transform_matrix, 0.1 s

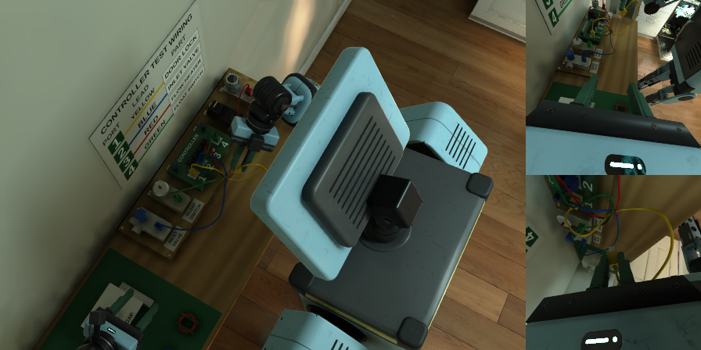R 392 -86 175, 9 62 -78, -82 -40 -42, 17. L 394 319 227, 1 -85 -53, -100 -1 0, 53. Base. Camera 73 360 1421, 19 -34 -92, -87 -50 1
right matrix: 0.570 -0.817 0.092 0.392 -0.675 -0.401 0.620 -0.086 -0.469 -0.415 -0.779 0.175; gripper: 0.017
left matrix: 0.005 -1.000 0.013 0.394 -0.527 -0.014 -0.849 0.319 0.850 -0.003 -0.527 0.227; gripper: 0.053
base: 0.000 0.000 0.000

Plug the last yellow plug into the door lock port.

right matrix: 0.293 -0.955 0.045 0.416 -0.775 -0.209 0.597 -0.125 -0.561 -0.210 -0.801 0.178; gripper: 0.000
left matrix: 0.006 -1.000 0.012 0.394 -0.528 -0.013 -0.849 0.319 0.849 -0.001 -0.528 0.226
